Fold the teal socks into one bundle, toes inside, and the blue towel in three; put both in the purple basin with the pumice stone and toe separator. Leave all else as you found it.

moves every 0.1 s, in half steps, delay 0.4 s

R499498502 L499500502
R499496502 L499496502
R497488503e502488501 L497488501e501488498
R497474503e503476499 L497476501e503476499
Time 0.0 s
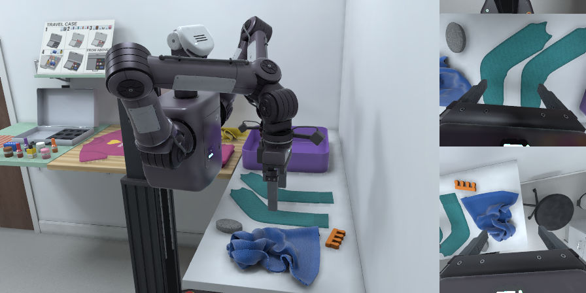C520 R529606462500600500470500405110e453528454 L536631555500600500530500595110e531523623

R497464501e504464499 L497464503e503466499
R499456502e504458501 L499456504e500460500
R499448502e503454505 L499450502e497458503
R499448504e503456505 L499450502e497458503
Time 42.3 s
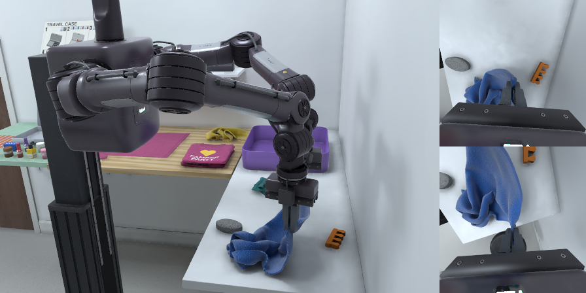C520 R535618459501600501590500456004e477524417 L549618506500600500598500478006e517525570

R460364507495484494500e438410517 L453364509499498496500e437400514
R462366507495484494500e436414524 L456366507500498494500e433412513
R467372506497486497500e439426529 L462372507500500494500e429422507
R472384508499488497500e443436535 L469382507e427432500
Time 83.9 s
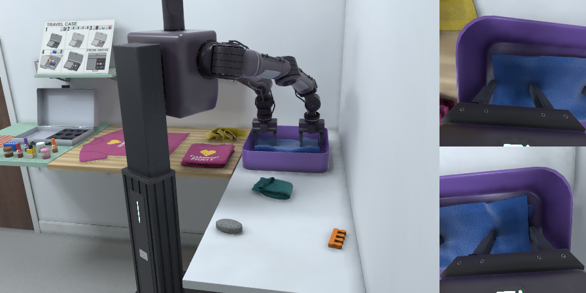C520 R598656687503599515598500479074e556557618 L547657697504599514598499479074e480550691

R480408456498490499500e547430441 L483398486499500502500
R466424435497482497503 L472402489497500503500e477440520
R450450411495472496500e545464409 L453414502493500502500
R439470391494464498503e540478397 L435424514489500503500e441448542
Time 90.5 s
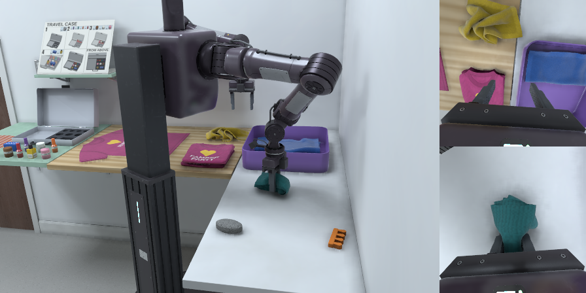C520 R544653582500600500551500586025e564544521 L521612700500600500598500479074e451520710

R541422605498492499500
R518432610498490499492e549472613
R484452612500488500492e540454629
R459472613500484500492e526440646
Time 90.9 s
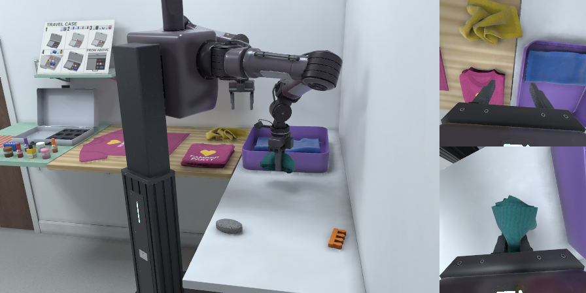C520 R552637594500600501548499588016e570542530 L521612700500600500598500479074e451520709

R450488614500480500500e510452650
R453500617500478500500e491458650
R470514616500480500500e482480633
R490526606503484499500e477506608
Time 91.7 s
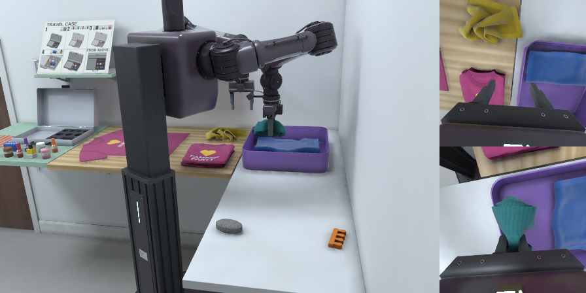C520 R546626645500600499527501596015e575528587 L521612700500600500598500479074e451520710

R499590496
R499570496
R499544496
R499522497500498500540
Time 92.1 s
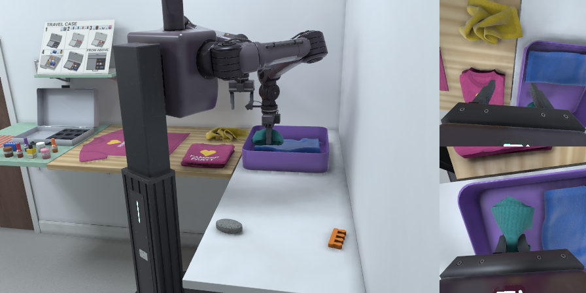C520 R546644654500600500524500597015e573540596 L521613700500600500598500479074e451519710

R498508499500498500540
R497502497500498500540
R497502497500500500540
R499500497500500500540
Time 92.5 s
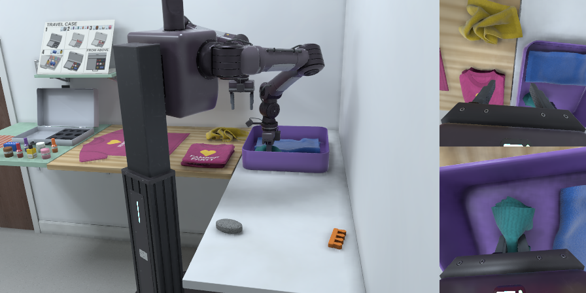C520 R547658653500600500524500597015e572546598 L521612700500600500598500479074e451519710

R500498500500500500538
hold
hold
R497498497
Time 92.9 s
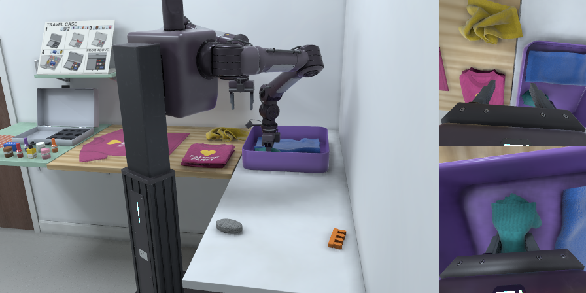C520 R546659653500600500524500597054e572547598 L521613700500600500598500479074e451519710

hold
hold
hold
hold
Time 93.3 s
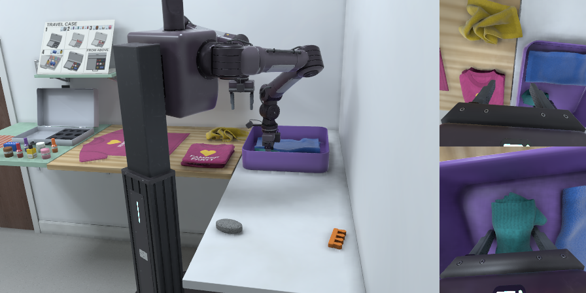C520 R546658653500600500524500597085e572547598 L521612700500600500598500479074e451519710

hold
R501498498
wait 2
R498482499
R498460499500500500503
R498432499
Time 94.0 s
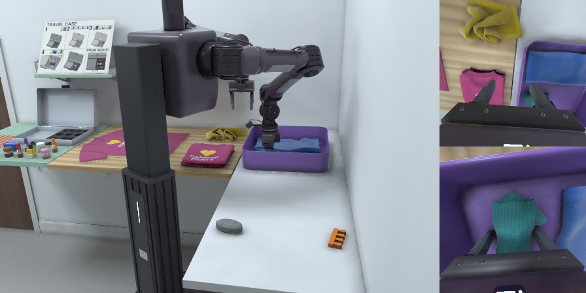C520 R547658653500600500524500597085e572547598 L521612700500600500598500479074e451519710

R500410492501502498505
R504408472501516498500e514452462
R510422447498534499500e517458445
R518446414499554497500e521476417
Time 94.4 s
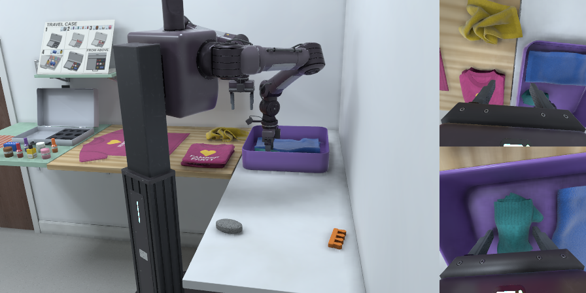C520 R547650653500600500524500597085e573542596 L521613700500600500598500479074e451519710

R528470387499572497505e522494389
R538486378499582497500e513504376
R548494379499586496500e502510371
R559500382501586496500e487514364
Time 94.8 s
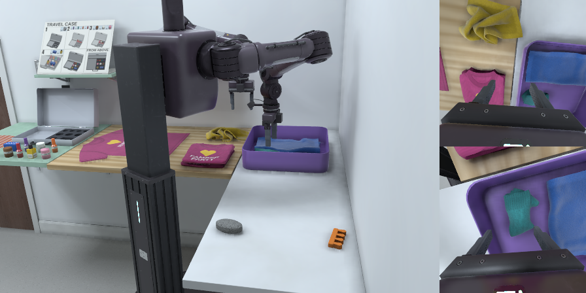C520 R549633642502600500547499588090e578533582 L521613700500600500598500479074e451520710

R567502385502584494504
R568510381500582494500
R564514380501578496500
R552522374501574496500
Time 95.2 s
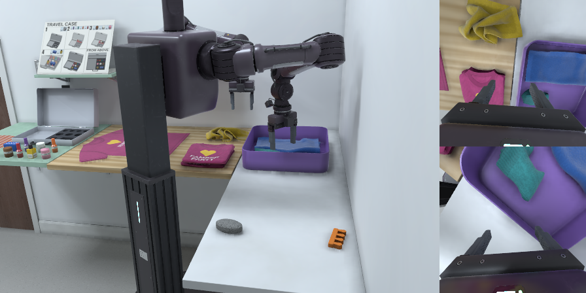C520 R560631616503600499591497542095e578535551 L521612700500600500598500479074e451519710

R540524370502570494505
R525518365502570494500
R511510363504572495500
R496506363504574493500e382490420
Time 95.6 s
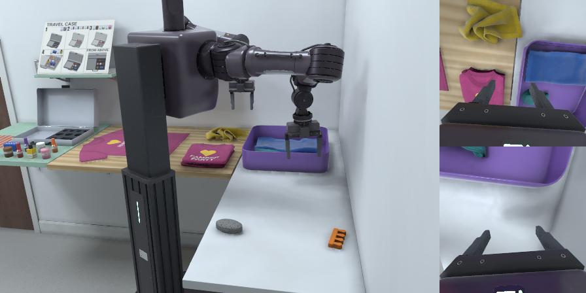C520 R575636585506600497597494476104e565541521 L521612700500600500598500479074e451520710

R484504361504576493505e378472433
R477502363504580493500e374482448
R478502368505584491500e375494466
R486504370507586492500e389498478
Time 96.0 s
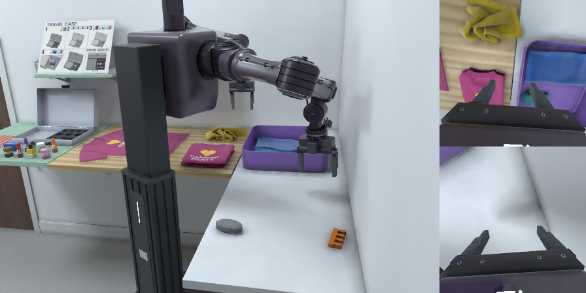C520 R577638558508600497574492433104e539543500 L521612700500600500598500479074e451520710

R495506373509584492500e425476492
R505506376509580492500e463458499
R513502385506574494500e485462502
R513502412504556495500e499476502
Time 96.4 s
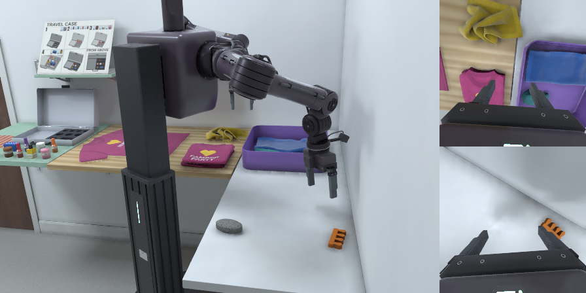C520 R573639529511599495518493402109e511540491 L521612700500600500598500479074e451520710

R509500442504536495500e496490501
R503498471501516496500
R496498492501504498500
R497498501500500500500
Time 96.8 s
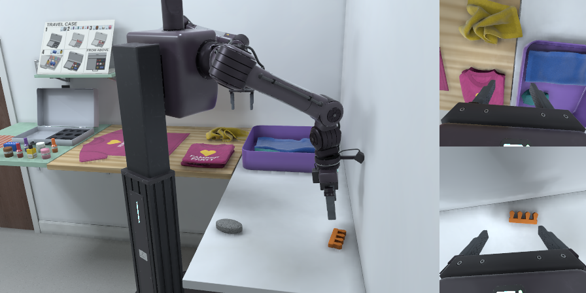C520 R576640504513599494464499407109e505533491 L521613700500600500598500479074e451520709

hold
hold
hold
hold
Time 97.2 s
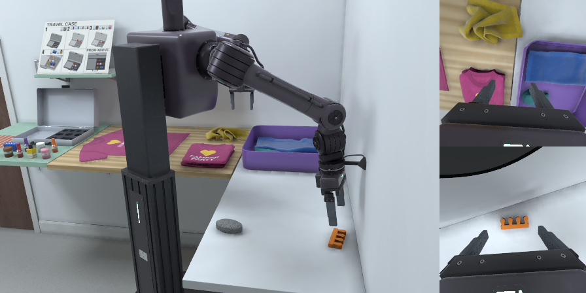C520 R576640500514599494457500410109e505532491 L521612700500600500598500479074e451520710

hold
hold
R497498501
hold
hold
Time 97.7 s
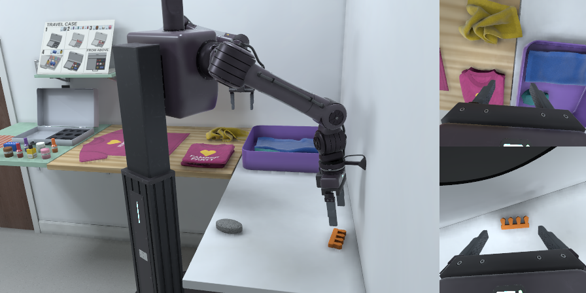C520 R576640501513599494457500410109e505532491 L521612700500600500598500479074e451520710

hold
R496512501501500503500
R494528498504500508500
R494548498507500513500
R492562498508498515500
R492554498506498514500
R494536498503500509497
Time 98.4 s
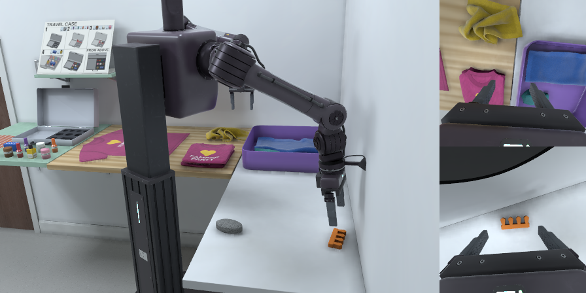C520 R576643501512599495457500410109e507534491 L521612700500600500598500479074e451520710

R494526498
R496520501
R497514501500500500500
R498510499500500500497
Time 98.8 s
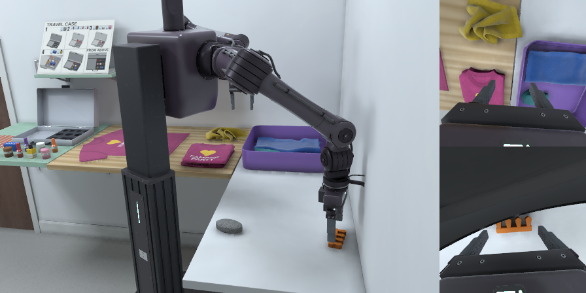C520 R575655500501600500458500409109e518538492 L521612700500600500598500479074e451520710

hold
R498500499500500500497
hold
R496498501500500500497
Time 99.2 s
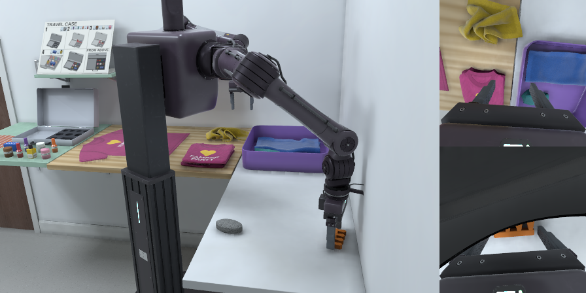C520 R575659500500600500458500409103e520540493 L521612700500600500598500479074e451520710

hold
R498498499500500500497
R498498499
R498498499500500500497
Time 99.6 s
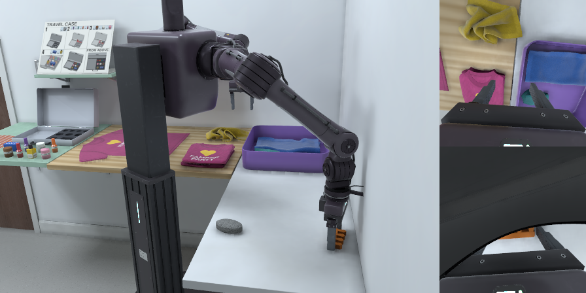C520 R575660500500600500458500409097e520540493 L521612700500600500598500479074e451520710

hold
R497498501500500500497
hold
R498498499500500500497
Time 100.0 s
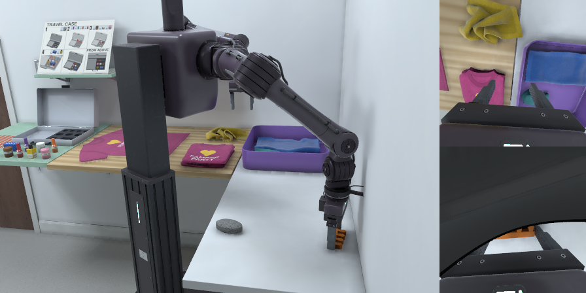C520 R575660500500600500458500409091e520540493 L521612700500600500598500479074e451520710

R498498499
hold
hold
R497480501
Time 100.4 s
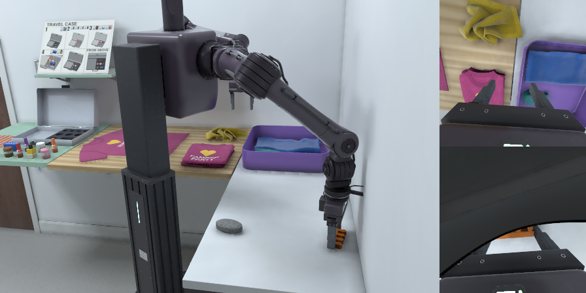C520 R575659500500600500458500409088e520540493 L521612700500600500598500479074e451520710

R498462508501496498500
R498450533501488498500e482482497
R500446563500478500500e494488500
R501456599500464500500
R501470626500452500500
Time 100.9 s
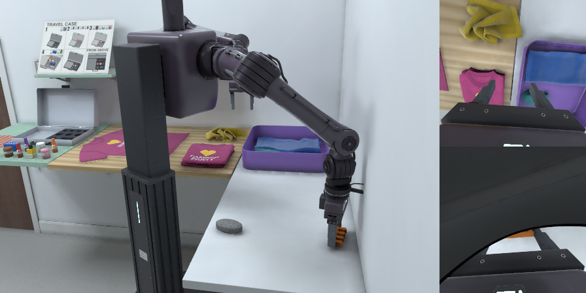C520 R575656501500600500459500409088e518538492 L521612700500600500598500479074e451520710

R503478641500446500500
R504482644500446500500
R505480646500446500500
R503480645500446500500
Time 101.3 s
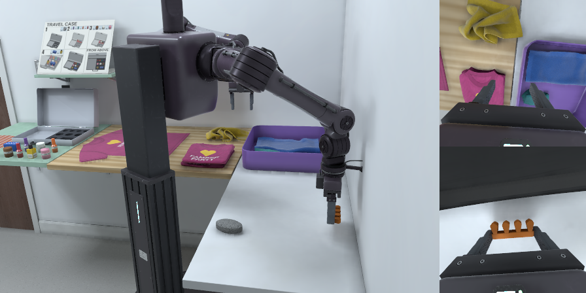C520 R576646521501600500484500401088e520535493 L521612700500600500598500479074e451520709

R504480644500446500500
R502480643500446500500
R500474642500448500500
R500466642502448501500e598514597
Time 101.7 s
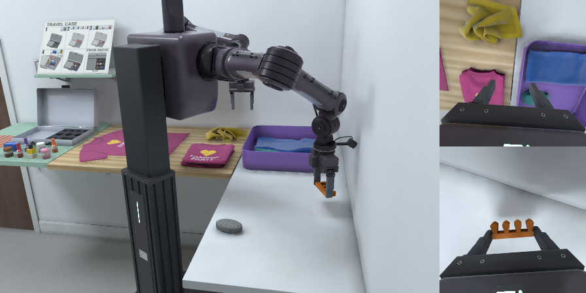C520 R577642553500600500526500403088e540538500 L521612700500600500598500479074e451520709

R501464640502448501500e589504611
R499466638500448500500e580498621
R501476639500448500500e567500636
R503490641501448498500e553502642
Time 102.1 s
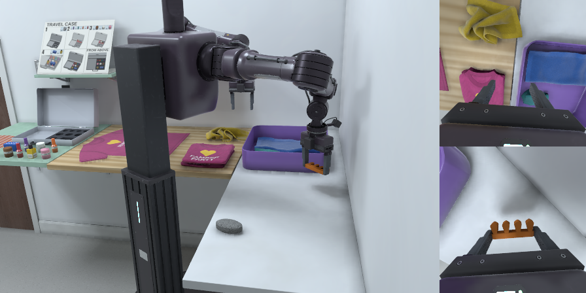C520 R578637585500600500562500422088e562542518 L521612700500600500598500479074e451520709

R500514623500454500500e535506632
R498536600500462500500
R498566562503476499500
R497586529503488499500
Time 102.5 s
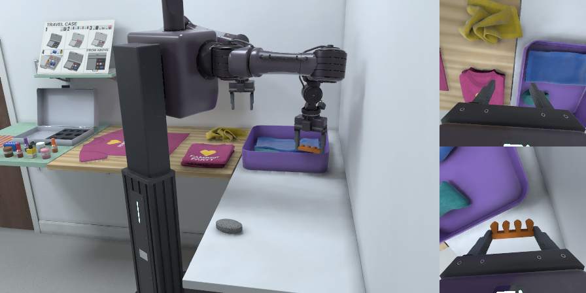C520 R580632616500600500588500452088e577542546 L521612700500600500598500479074e451520710

R498586506
R499574497
R499552497
R498528499500500500514
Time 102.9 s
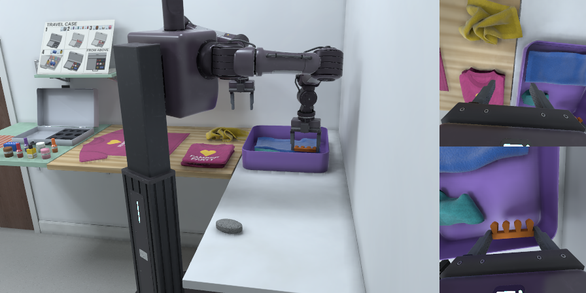C520 R580646632500600500596500471088e579547564 L521613700500600500598500479074e451519710

R498510499
hold
hold
hold
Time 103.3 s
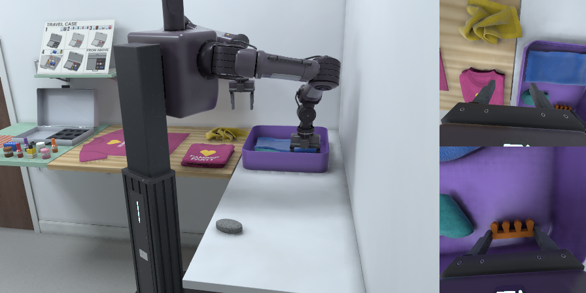C520 R580658632500600500596500472088e578553567 L521612700500600500598500479074e451519710

hold
hold
hold
R498480499
R498460499501500498497e504476495
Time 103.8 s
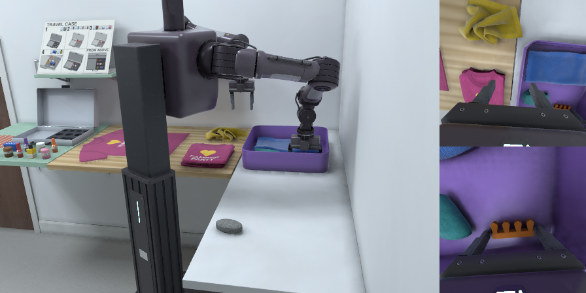C520 R580658632500600500596500472102e578553567 L521612700500600500598500479074e451519710

R496432499
R494410494
R482408478499494502500
R469422457499484502490
R454446425500470500500
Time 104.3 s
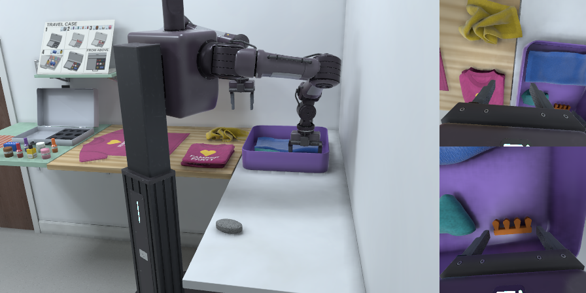C520 R580647632501600500596499472100e579549565 L521613700500600500598500479074e451520710

R448470396498460499500
R465490383498450499500
R492506378499444502496
R517518376499446502500
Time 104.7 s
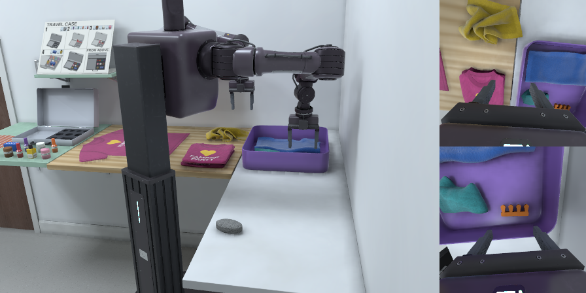C520 R572633619500600501599500488089e578543552 L521613700500600500598500479074e451520710

R533524374500450500500
R532522370500458500500
R518516365498468499500e409494407
R504508363498474499500e401494415
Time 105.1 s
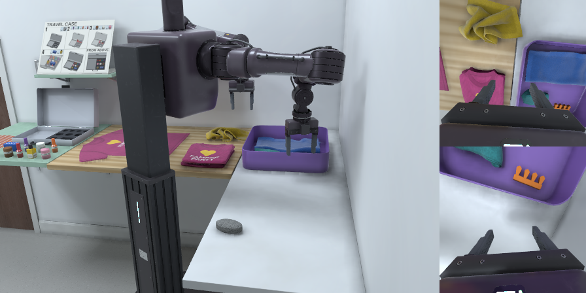C520 R572634596500600500597500523085e568542526 L521612700500600500598500479074e451520710

R491504365501476498496e389492424
R472502368501478498500e383484437
R451502374498480499495e379478450
R434500381498482499500e373468463
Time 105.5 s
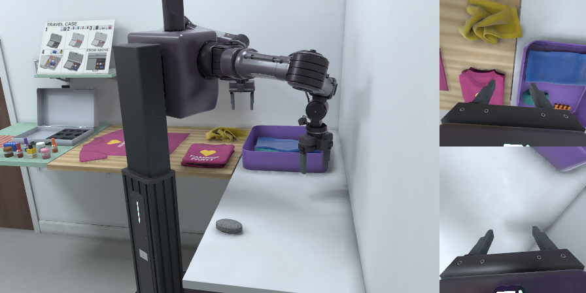C520 R576638562500600501587500550085e547541504 L521612700500600500598500479074e451520710

R420500387500484500500e370464479
R411502395500484500500e384438496
R407502407500484500495e418404515
R407500434498484499500e464384529
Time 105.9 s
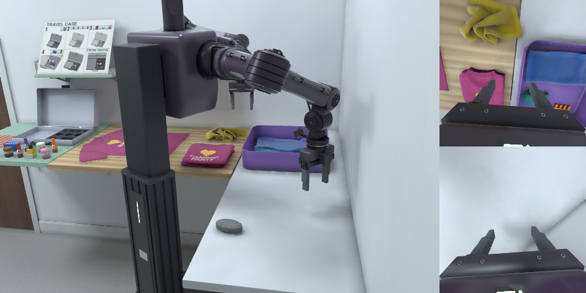C520 R567639538500600500580500561080e519536492 L521612700500600500598500479074e451520710

R409502462498484499500e511382539
R404502479500484500500e538390547
R383502491502482501500e544410549
R368502501501478498500e546438541
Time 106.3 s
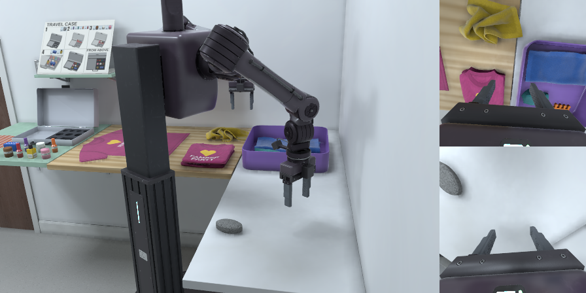C520 R547639518500600500572500570075e500516495 L521612699500600500598500479074e451520709

R366502507501474498500e558468528
R388502510501472498500e577498513
R431502506499478497500e634532514
R463500503500486500500e668562525
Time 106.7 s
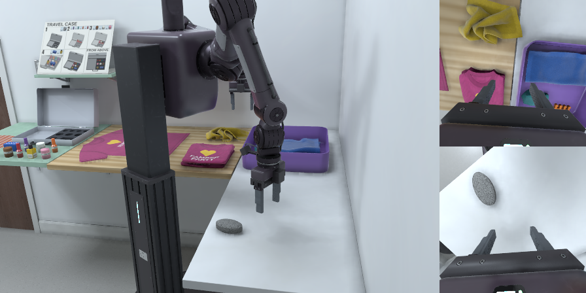C520 R522640516500600500561500580075e509497505 L521613700500600500598500479074e451520709

R473502506502490501500e649584527
R479502506e587572516
Re532534506
hold
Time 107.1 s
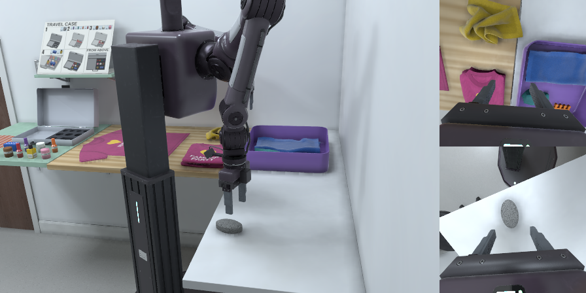C520 R505640517500600500547500589075e536502509 L521612700500600500598500479074e451520709

hold
hold
R500500500
hold
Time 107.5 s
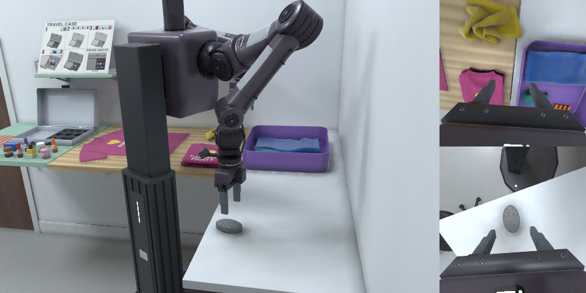C520 R502640518500600500545500589075e547512511 L521612700500600500598500479074e451520710

R498502499
hold
hold
hold
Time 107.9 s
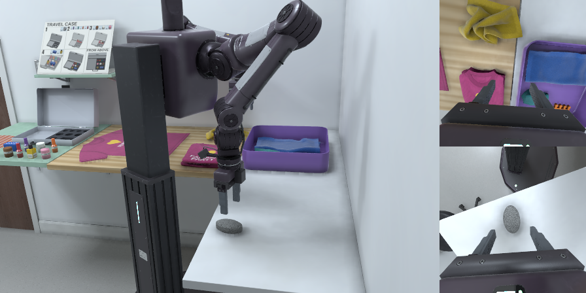C520 R502641518500600500545500589075e547512511 L521613700500600500598500479074e451520709

R497500501
R498512499e512522502
R496528499e527552500
R494548498e537582501
R492560498e535598502
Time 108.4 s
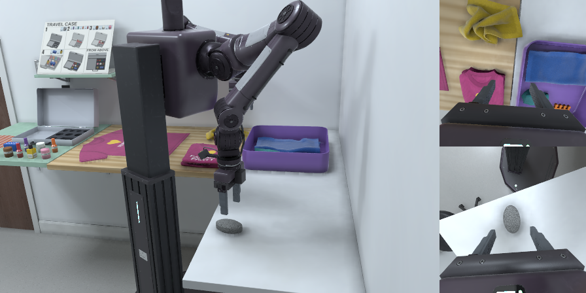C520 R502641518500600500545500589075e547512511 L521612700500600500598500479074e451520709

R492552500e525580506
R492538500e513556504
R494528500e506536502
R496522499500500500460e506524502
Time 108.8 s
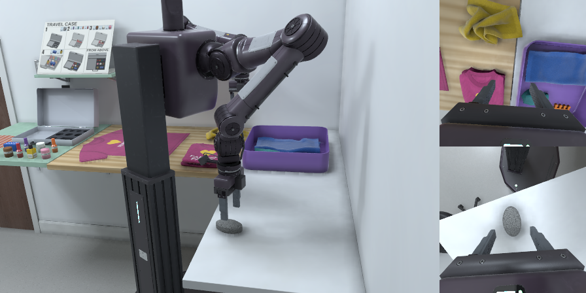C520 R502649518500600500545500589075e554529511 L521613700500600500598500479074e451520709

R498516499500498500460
R499510497498500499460
hold
R498500499500500500460
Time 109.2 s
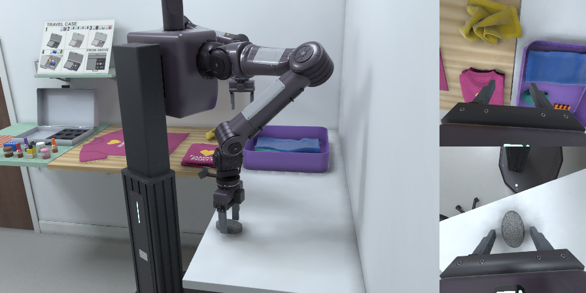C520 R501658518500600501545499589075e557539512 L521613700500600500598500479074e451520709

R497500501500500500460
R497500501500500500490
R497500501500500500490
R498500499501500498490
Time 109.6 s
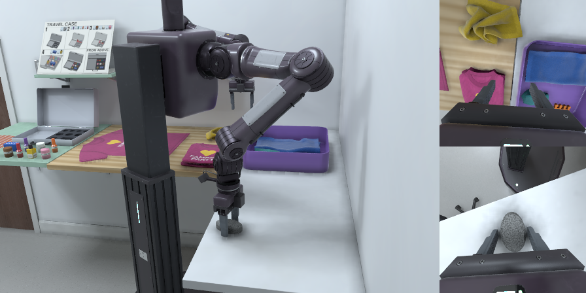C520 R501660517500600500545500589050e557540512 L521613700500600500598500479074e451520709

hold
hold
hold
hold
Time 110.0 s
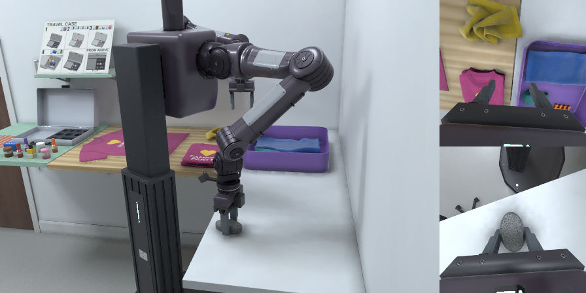C520 R501660518500600500545500589048e557540512 L521612700500600500598500479074e451520709

hold
R498484499
R503466499500500500500
R523450499500502500500e508426515
R552446499500504500500
R589458502500504500500
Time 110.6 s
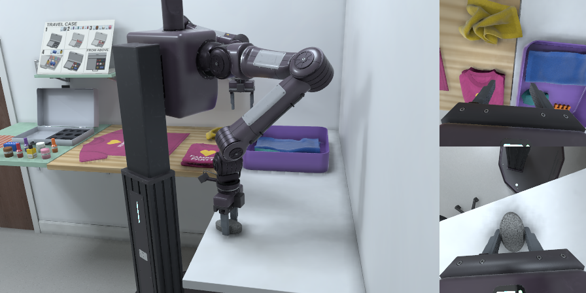C520 R501658518500600500545500589048e557539512 L521612700500600500598500479074e451520709

R619474507502506501500
R631484511
R633488518500504500500
R630492525498504499500
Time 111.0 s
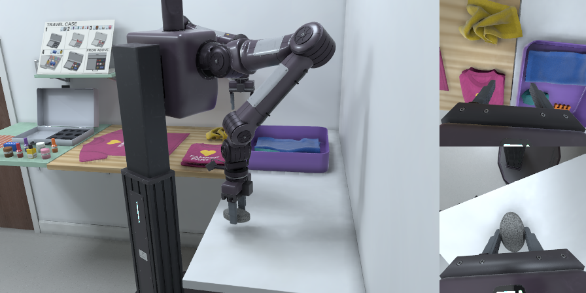C520 R513648518501600500547500588048e557518517 L521612700500600500598500479074e451520709

R623492536500504500500
R607492560501504498500
R587492585e497506491
R567494609500502500500e503524482
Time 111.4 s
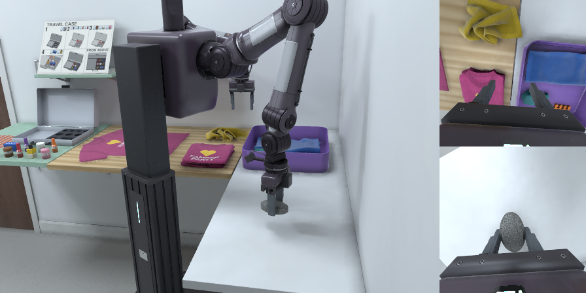C520 R547646523500600500550500587048e553501524 L521612700500600500598500479074e451520709

R556494624500504500500
R552492629
R550492630
R535486630500502500500
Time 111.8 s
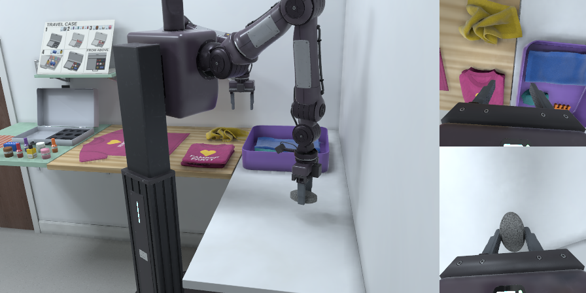C520 R564645539500600501552500585048e552502522 L521612700500600500598500479074e451520710

R520478625500504500500
R501470611501504498500
R483466595500504500500e513672504
R477466581500504500500e513656527
